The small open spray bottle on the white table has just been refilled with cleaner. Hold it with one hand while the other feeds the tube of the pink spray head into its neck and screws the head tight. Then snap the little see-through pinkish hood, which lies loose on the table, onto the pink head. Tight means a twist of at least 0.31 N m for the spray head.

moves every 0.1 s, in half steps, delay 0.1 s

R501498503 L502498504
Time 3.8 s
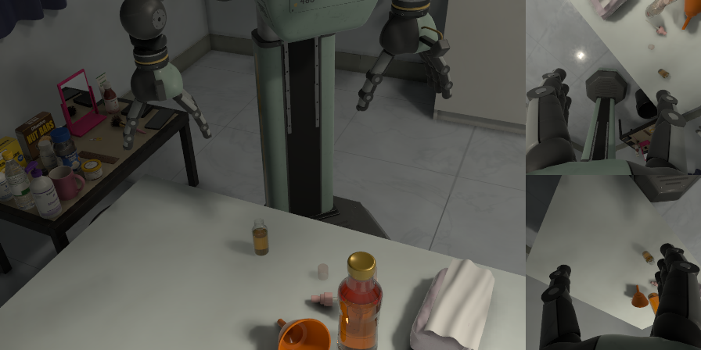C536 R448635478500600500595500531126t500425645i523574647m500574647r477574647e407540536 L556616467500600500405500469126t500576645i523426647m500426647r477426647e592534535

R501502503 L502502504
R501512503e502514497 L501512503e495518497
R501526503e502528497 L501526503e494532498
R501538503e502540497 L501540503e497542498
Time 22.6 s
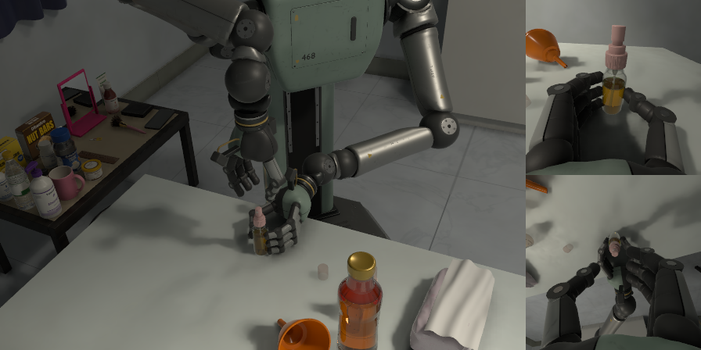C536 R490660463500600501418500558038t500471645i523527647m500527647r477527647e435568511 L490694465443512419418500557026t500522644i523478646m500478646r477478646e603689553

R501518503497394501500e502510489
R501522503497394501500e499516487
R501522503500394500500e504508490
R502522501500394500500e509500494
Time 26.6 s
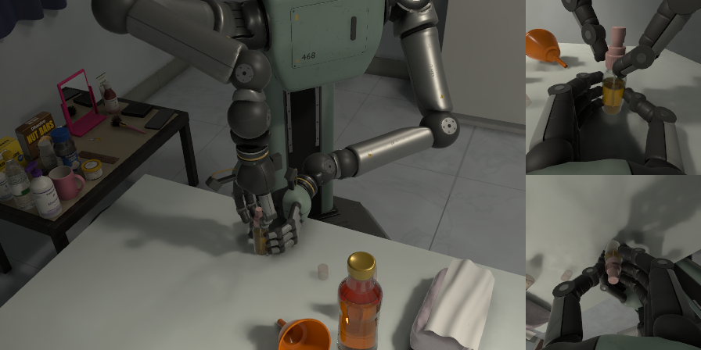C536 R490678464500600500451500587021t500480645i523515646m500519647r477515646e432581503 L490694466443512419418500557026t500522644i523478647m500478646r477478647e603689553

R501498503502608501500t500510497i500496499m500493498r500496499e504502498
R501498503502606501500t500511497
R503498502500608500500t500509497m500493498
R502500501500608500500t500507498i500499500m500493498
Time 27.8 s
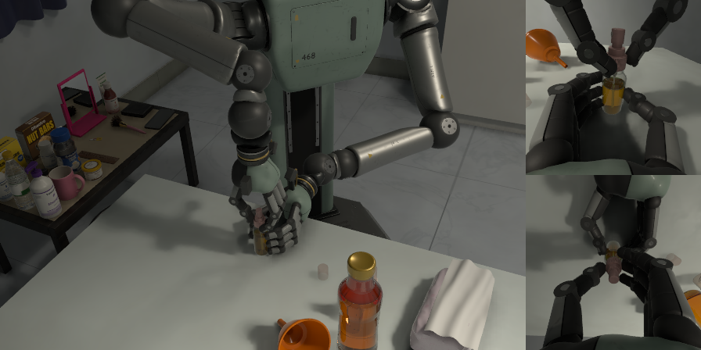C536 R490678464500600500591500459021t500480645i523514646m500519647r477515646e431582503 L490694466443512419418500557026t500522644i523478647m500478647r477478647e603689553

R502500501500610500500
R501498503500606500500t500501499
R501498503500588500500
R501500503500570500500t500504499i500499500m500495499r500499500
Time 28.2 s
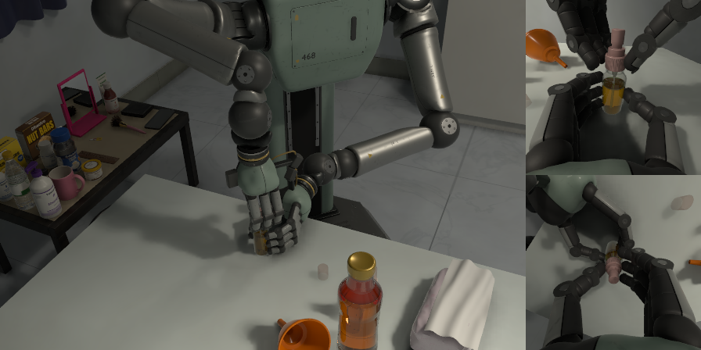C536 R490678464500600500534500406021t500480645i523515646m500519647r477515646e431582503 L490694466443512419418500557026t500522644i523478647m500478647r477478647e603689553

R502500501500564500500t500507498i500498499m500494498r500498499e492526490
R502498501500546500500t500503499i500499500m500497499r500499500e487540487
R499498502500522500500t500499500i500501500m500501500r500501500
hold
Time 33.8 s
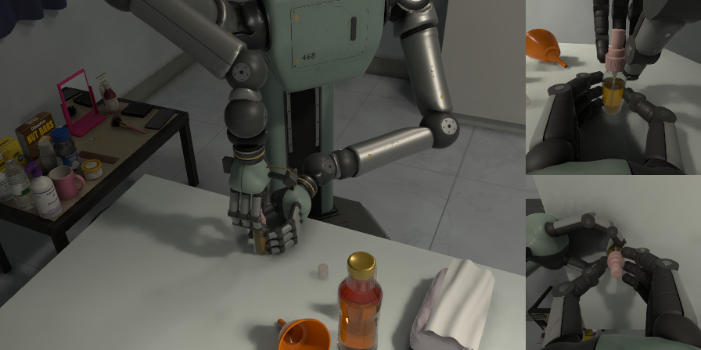C536 R488678466500600500461500408023t500480645i523520646m500521646r477520646e436571508 L490694466443512419418500557026t500522644i523478647m500478647r477478647e603689553

Rt500505500i500497500m500502500
Rt500504500i500499500r500496500
Rt500504500i500501500r500496500
Rt500504500
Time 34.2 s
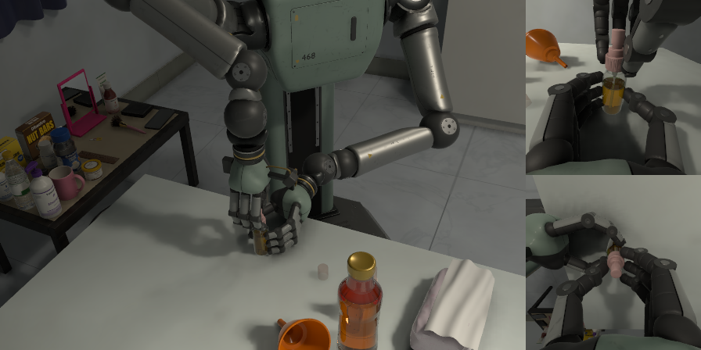C536 R488678466500600500461500408021t500484645i523518646m500523646r477516646e436571508 L490694466443512419418500557026t500522644i523478647m500478647r477478647e603689553

Rt500504500r500496500
Rt500505500r500496500
Rt500499500
Rr500496500
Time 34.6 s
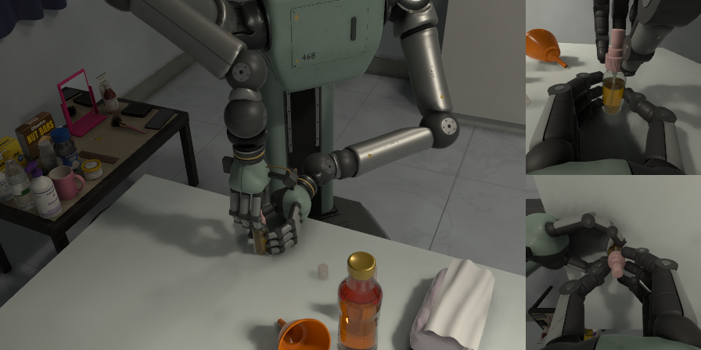C536 R488678466500600500461500408017t500487645i523520646m500523646r477512646e436571508 L490694466443512419418500557026t500522644i523478647m500478647r477478647e603689553

Rr500496500
hold
Rr500496500
Rt500501499r500501500
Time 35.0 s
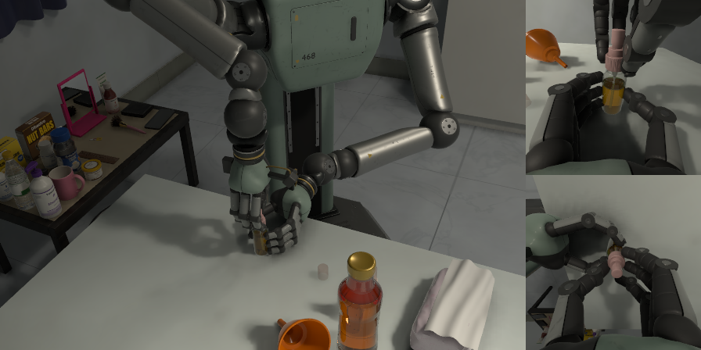C536 R488678466500600500461500408019t500486645i523520646m500523646r477508646e436571508 L490694466443512419418500557026t500522644i523478647m500478647r477478647e603689553

Rt500512495i500495499m500494499r500496498
Rt500522489i500489497m500488497r500491496
R502498501498506499500t500528484i500485494m500484495r500486493
R505498503500542500500t500524486i500484495r500489495
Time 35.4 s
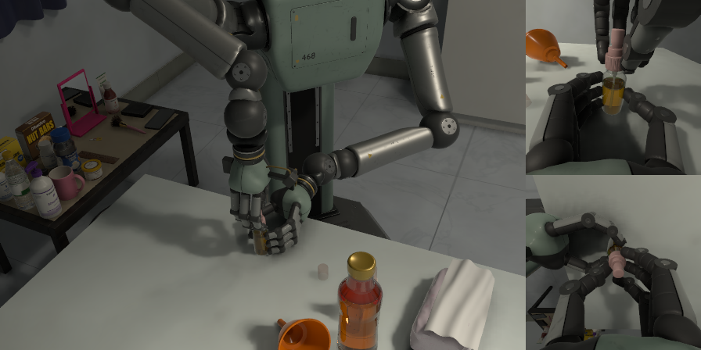C536 R488678466500600500460500408013t500491643i523519646m500521646r477502644e436571508 L490694465443512419418500557026t500522644i523478647m500478647r477478647e603689553

R508498505500582500500i500483494m500483495 Li500518493
R508498505500598500500m500483494
R510498504500602500500m500482494e496518488
R511498502502606501500e500520486
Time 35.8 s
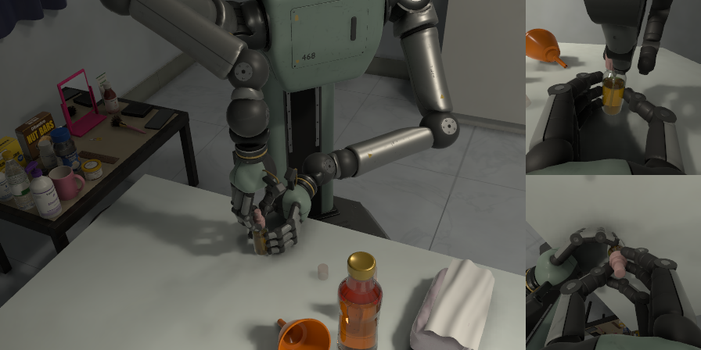C536 R489678466500600500422500438012t500492643i523519646m500522646r477494640e435573507 L490694465443512419418500557026t500522644i523478647m500478647r477478647e603689553

R512498500502604501500e501516487
R510498499500602500500e502514489
R508498498500604500500e502514489
R507498497500604500500
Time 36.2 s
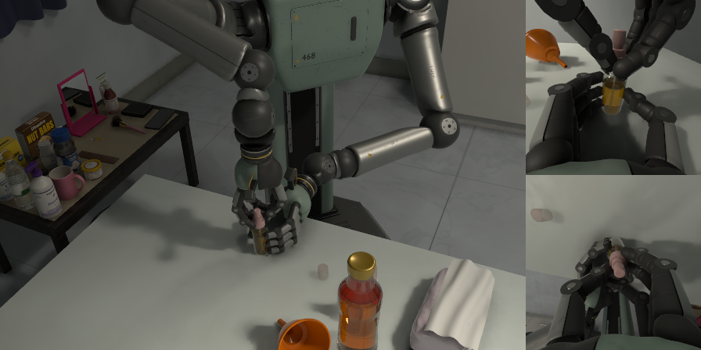C536 R491679466500600500401500511012t500492643i523519646m500522646r477493640e435577505 L490694466443512419418501557026t500522644i523479647m500478647r477478647e603689553

R506498494500602500500
R504498493500604500500
R503498492500604500500e497520489
R500498493500602500500
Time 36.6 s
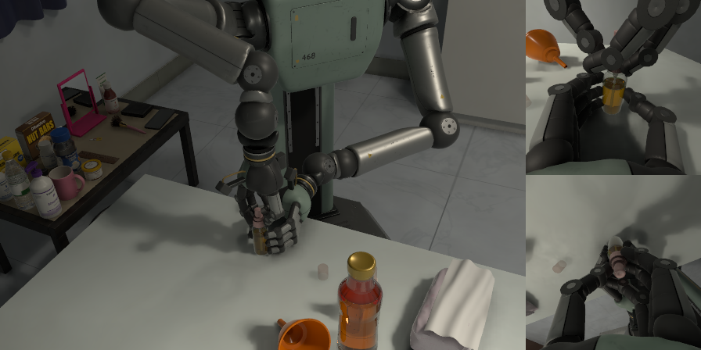C536 R493679464499600500437500578012t500492643i523519646m500522646r477493640e435579503 L490694466443512419418501557026t500522644i523479646m500478646r477478647e603689553

R499498494501604498500
R497498493500602500500t500521488i500482493
R496498495500604500500
R495498497500602500500e498502499
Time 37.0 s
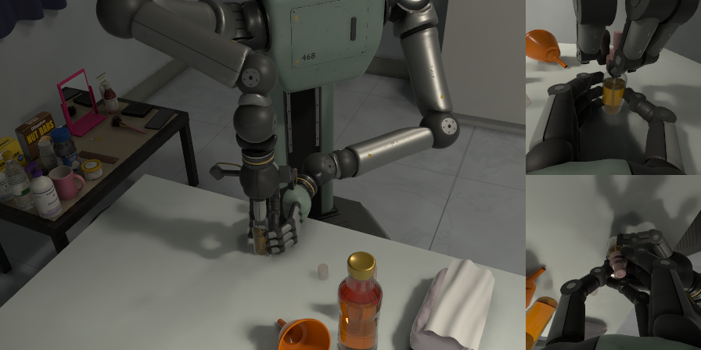C536 R492679462500600500519500598012t500492643i523519646m500522646r477493640e434582501 L490694466443512419418501557026t500522644i523479646m500478646r477478647e603689553

R492498497500602500500
R492498497499604502500
R491498499500604500500e498498503
R492498502500606500500e497496505
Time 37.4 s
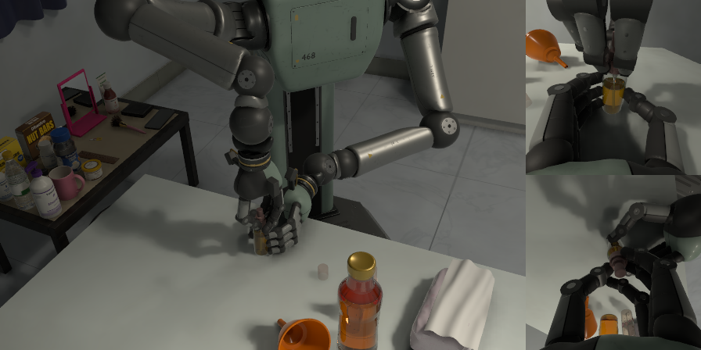C536 R490679461500600500582500558012t500492643i523519646m500522646r477493640e433583501 L490694465443512419418500557026t500522644i523479646m500478647r477478647e603689553

R492498505499604502500
R492498505499604502500e494502501
R494498506500602500500e495498504
R495498508500604500500
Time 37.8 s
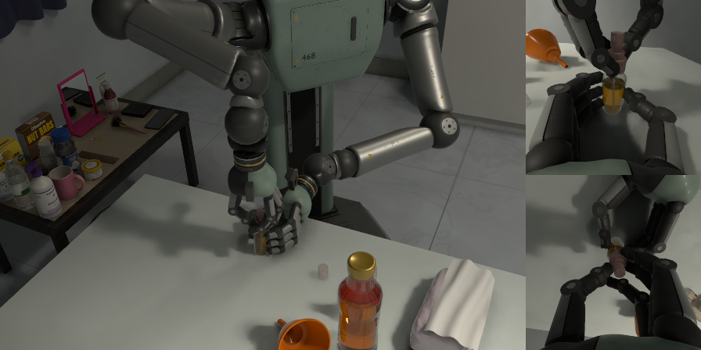C536 R488679461500600500599500484012t500492643i523519646m500522646r477493640e432583502 L490694465443512419418500557026t500522644i523478646m500478647r477478647e603689553

R496498510500602500500
R498498511500602500500e500494504
R499498509500596500500
R500498507499560502500
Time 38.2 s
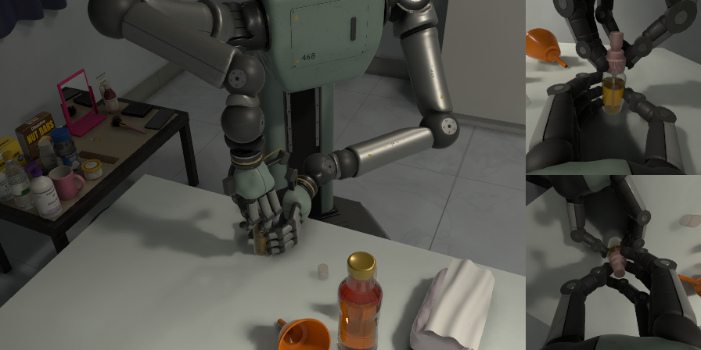C536 R487679463500600500560500420012t500492643i523518646m500522646r477493640e430583504 L490694465443512419418500557026t500522644i523478646m500478647r477479647e603689553

R501498503499524502500
hold
hold
R502496504502516501500t500520489m500484494
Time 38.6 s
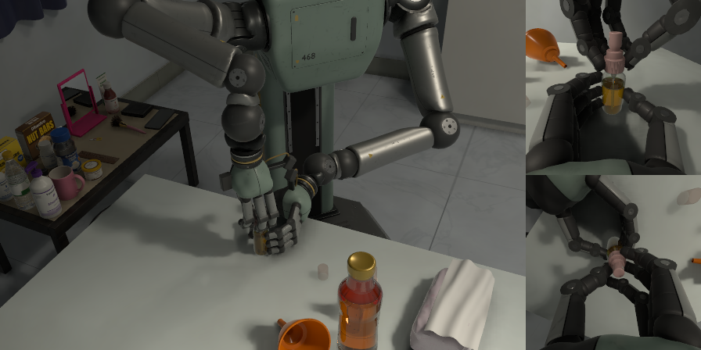C536 R487679463500600499545499411010t500492643i523518646m500520646r477493640e429583504 L490694465443512419418500558026t500521644i523477647m500478647r477478647e603689553

R501496506502532501500
R501498506500538500500
R501498506500538500500
R501496506500538500500
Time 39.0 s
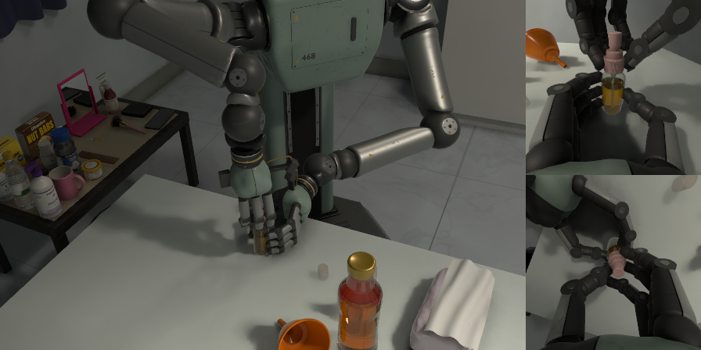C536 R487679464500600500529500404010t500492643i523518646m500520646r477493640e429583504 L490694466442512419418500558026t500521643i523477647m500478647r477478647e603689553

R501496506500536500500 Lt500475489m500518493r500518493
R501498503499524502500
hold
hold
